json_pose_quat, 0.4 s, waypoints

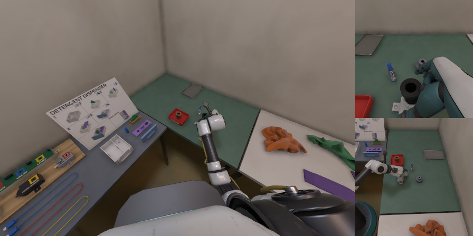R 545 -289 118, 52 30 -80, 50 -86 0, 61, tips 15 -5 124, 15 99 126, 7 43 72, -10 41 63, -21 39 57. Base. Camera 69 -17 719, 63 -11 -77, -17 -98 0
{"arm": {"position": [0.545, -0.289, 0.118], "rotation": [0.083, -0.915, -0.246, -0.308], "gripper": 0.061, "thumb": [0.015, -0.005, 0.124], "index": [0.015, 0.099, 0.126], "middle": [0.007, 0.043, 0.072], "ring": [-0.010, 0.041, 0.063], "little": [-0.021, 0.039, 0.057]}, "base": [0.000, 0.000, 0.000]}

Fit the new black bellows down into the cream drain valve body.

{"arm": {"position": [0.545, -0.289, 0.142], "rotation": [0.084, -0.917, -0.280, -0.271], "gripper": 0.062, "index": [0.015, 0.099, 0.125], "middle": [0.007, 0.043, 0.074], "ring": [-0.010, 0.041, 0.065], "little": [-0.021, 0.039, 0.060]}}
